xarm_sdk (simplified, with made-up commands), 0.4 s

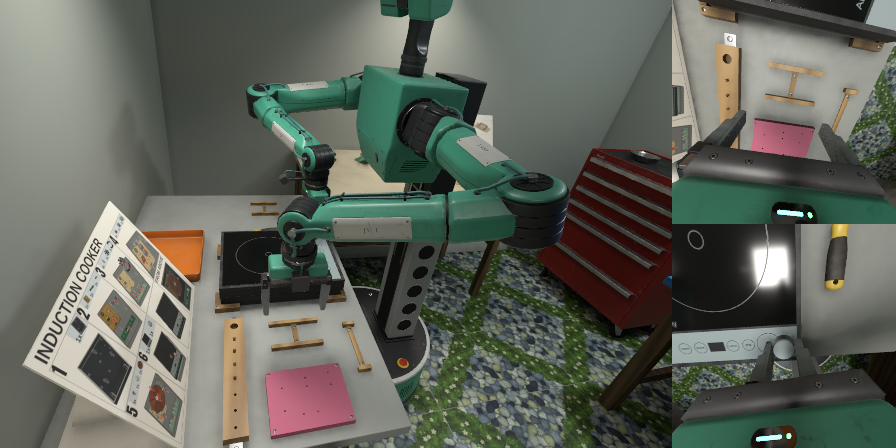R 339 126 114, -1 -1 -100, 12 -99 1, 30. L 448 496 132, 0 0 -100, -100 0 0, 108. Base. Camera 561 1035 661, -27 -82 -50, -96 24 12
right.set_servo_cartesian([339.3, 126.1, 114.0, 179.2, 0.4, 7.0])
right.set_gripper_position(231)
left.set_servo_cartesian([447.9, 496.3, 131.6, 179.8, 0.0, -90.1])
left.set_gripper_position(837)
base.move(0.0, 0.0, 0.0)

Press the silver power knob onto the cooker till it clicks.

right.set_servo_cartesian([329.7, 152.0, 114.2, 179.6, 0.3, 0.3])
right.set_gripper_position(157)
left.set_servo_cartesian([447.8, 495.8, 132.0, 179.8, 0.0, -90.1])
base.move(0.1, -0.1, 0.0)
